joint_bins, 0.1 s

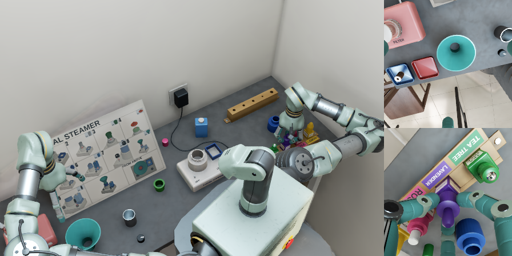R joints 124 115 -122 129 -142 121 153, 217 -506 87, 0 0 -100, 100 5 0, 25, tips 0 -20 146, 18 10 146, -18 10 146. L joints 111 46 -97 91 -117 122 -87, 515 287 284, 0 0 -100, 0 -100 0, 142, tips 0 82 147, 71 -41 147, -71 -41 147. Torso joints 401. Base. Camera -239 459 1378, 45 -45 -77, -72 -70 -2

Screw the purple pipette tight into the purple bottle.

128 128 128 128 128 128 128 54 128 127 128 129 129 128 127 129 128 128 128 128 128 128 128 128 255 128 128 128 128 128 128 128 128 128 128 128 128 128
